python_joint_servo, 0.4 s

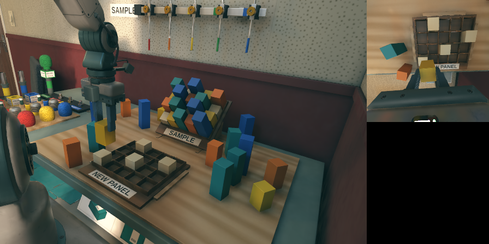R joints -66 12 -42 132 12 40 12, 371 157 155, 1 0 -100, 5 -100 0, 37. Torso joints 524. Base. Camera 10 -317 408, 79 49 -38, 55 -83 7
arm.servo_j([-1.148, 0.203, -0.739, 2.299, 0.213, 0.697, 0.206])
arm.gripper.move(0.037)
torso.move(0.524)
base.move(0.000, 0.000, 0.000)

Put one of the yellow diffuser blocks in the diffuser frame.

arm.servo_j([-1.061, 0.256, -0.719, 2.360, 0.300, 0.601, 0.104])
arm.gripper.move(0.022)
